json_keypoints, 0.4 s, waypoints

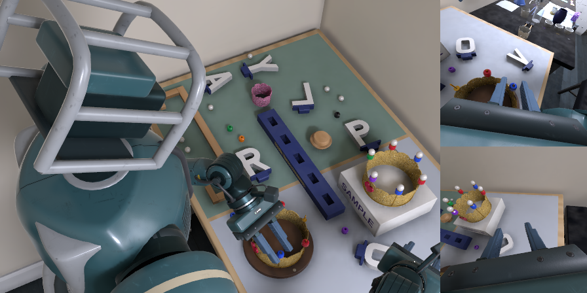R 558 -219 140, 73 35 -59, 43 -90 -1, 47. L 324 -69 89, 26 -74 -62, -95 -32 -1, 29. Base. Camera -2 -488 1145, 25 55 -80, 90 -43 -1
{"right": {"points": [471.3, -260.3, 211.3, 544.3, -188.5, 140.3, 572.6, -248.8, 139.7]}, "left": {"points": [293.6, 20.1, 163.2, 301.0, -77.0, 89.0, 347.7, -61.4, 89.5]}, "base": [0.0, 0.0, 0.000]}

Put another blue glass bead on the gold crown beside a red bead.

{"right": {"points": [471.4, -260.6, 211.3, 544.4, -188.8, 140.4, 572.7, -249.1, 139.8]}, "left": {"points": [303.7, 18.6, 192.9, 311.0, -78.6, 118.6, 358.0, -62.9, 119.1]}}
